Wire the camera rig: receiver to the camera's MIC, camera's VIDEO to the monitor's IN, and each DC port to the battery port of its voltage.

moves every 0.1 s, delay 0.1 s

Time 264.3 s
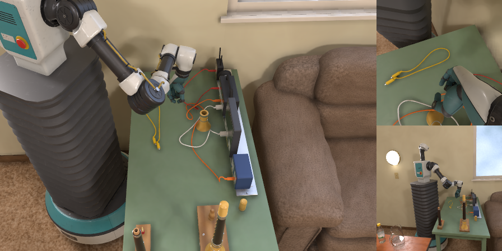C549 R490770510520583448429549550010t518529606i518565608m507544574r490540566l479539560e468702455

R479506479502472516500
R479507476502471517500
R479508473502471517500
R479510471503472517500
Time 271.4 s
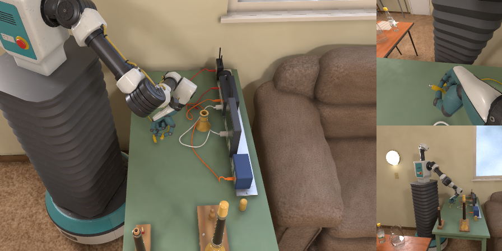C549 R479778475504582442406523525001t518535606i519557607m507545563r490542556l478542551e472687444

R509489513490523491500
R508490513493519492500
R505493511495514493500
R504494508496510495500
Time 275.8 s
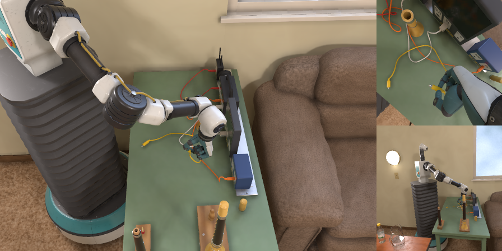C549 R506764447427569503569572509000t518535606i519557608m507545563r490543556l478542551e459671416

R517499510496532494500
R515500510497531495500
R514502510497532495500
R512505510497532496500
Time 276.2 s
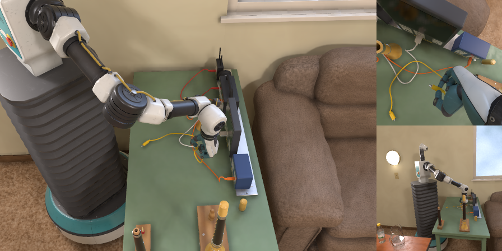C549 R512765451438574527571567479000t518535606i519557608m507545563r490543556l478542551e459670416

R510507510497532496500
R508510510497532495500
R506513509496532495500
R504516509495532494500
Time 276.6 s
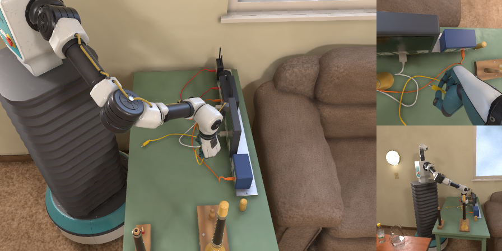C549 R518771456463579548555561443000t518535606i519557608m507545563r490543556l478542551e455678416

R502519508493531493500
R501520508491530491500
R500518509490529490500
R500515509489528489500
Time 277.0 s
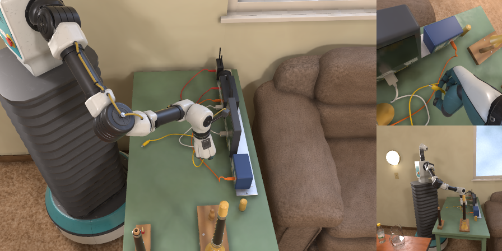C549 R519779459493588547533547418000t518535606i519557608m507545563r490543556l478542551e446695421

R500510509489526488500
R500506510489523488500
R499502510490518489500
R498500509491515491500
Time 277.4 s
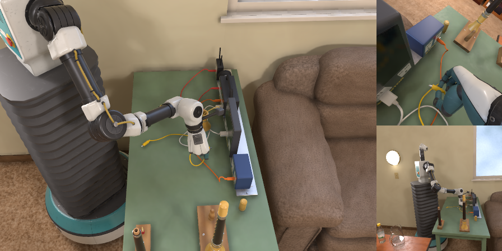C549 R520782462520593532512531405000t518535606i519557608m507545563r490543556l478542551e437711433

R498498507493511493500
R499497506496508495500
R499497504498505497500
hold
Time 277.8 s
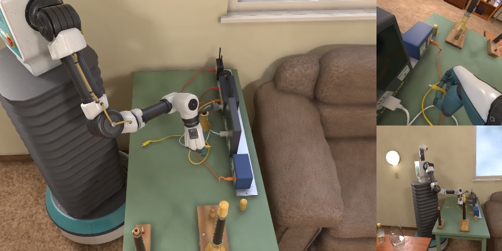C549 R520781464528593525503525403000t518535606i519557608m507545563r490543556l478542551e435716440

hold
hold
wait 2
R508500501
R516502501500501501500
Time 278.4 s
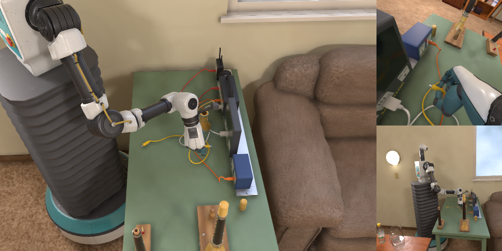C549 R521782463528593525503525403000t518535606i519557608m507545563r490543556l478542551e435716440

R523502502
R525501503
R525500503499501500500
R522499503
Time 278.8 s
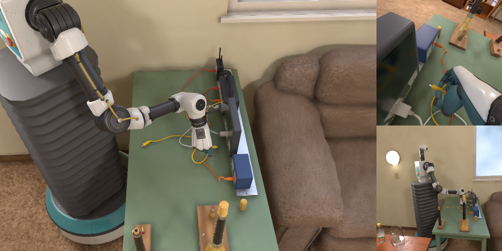C549 R531783464527593525502525403000t518535606i519557608m507545563r490543556l478542551e442717448

R517499502
R514498501
R511498501
R508498501
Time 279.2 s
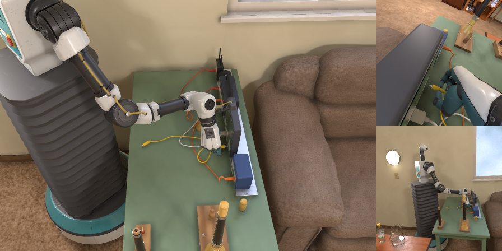C549 R538783464527593524501525403000t518535606i519557608m507545563r490543556l478542551e447716454

hold
R501498501
hold
hold
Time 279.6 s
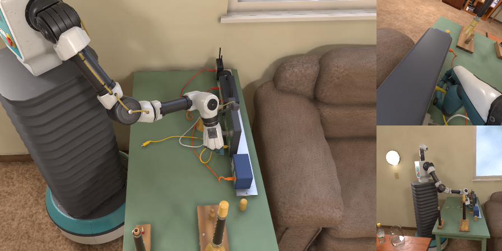C549 R538783464527593524501524403000t518535606i519557608m507545563r490543556l478542551e448716455

R500498501
R499497501
hold
R500497500
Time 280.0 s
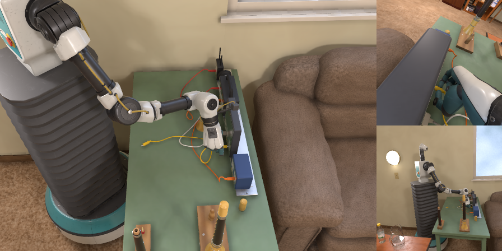C549 R538783465528593524501524403000t518535606i519557608m507545563r490543556l478542551e448716455

R501498501
R501498501
R501498501
hold
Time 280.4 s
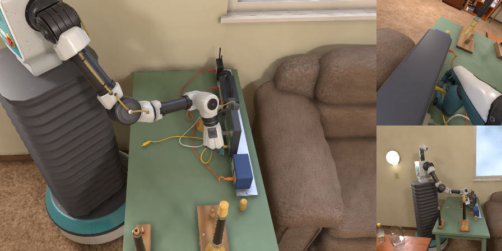C549 R538783464528593524501524403000t518535606i519557608m507545563r490543556l478542551e448716455

hold
R499498501
R497498501
R496498501
